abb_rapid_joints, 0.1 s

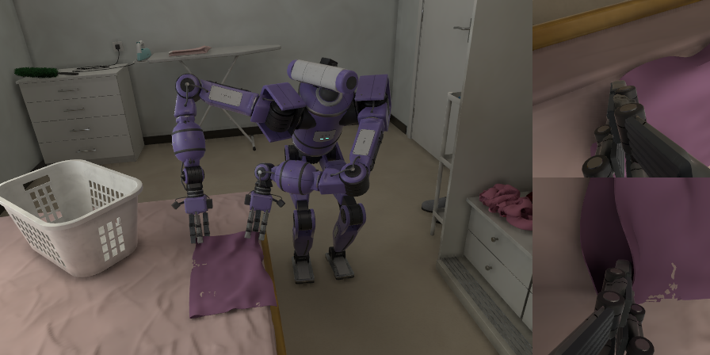R joints 108 135 -129 120 69 -7 -70, 354 -545 501, 37 0 -93, 93 0 37, 0. L joints 110 1 -88 98 40 -87 31, 366 -333 499, 30 -26 -92, 95 0 31, 0. Torso joints 128. Camera 1687 -348 1375, -90 5 -43, 9 99 -7
T_ROB_R: MoveAbsJ [107.8,134.8,-129.2,119.8,69.1,-7.3,-69.6], vmax, fine, tool0;
T_ROB_R: g_MoveTo 0.0;
T_ROB_L: MoveAbsJ [110.4,0.9,-88.0,97.9,39.6,-87.1,31.3], vmax, fine, tool0;
T_ROB_L: g_MoveTo 0.0;
Set_torso [127.5];

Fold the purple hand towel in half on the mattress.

T_ROB_R: MoveAbsJ [114.5,137.0,-137.5,119.6,62.2,-7.6,-67.3], vmax, fine, tool0;
T_ROB_L: MoveAbsJ [108.6,-0.5,-90.2,98.4,37.6,-87.5,33.5], vmax, fine, tool0;
T_ROB_L: g_MoveTo 0.4;
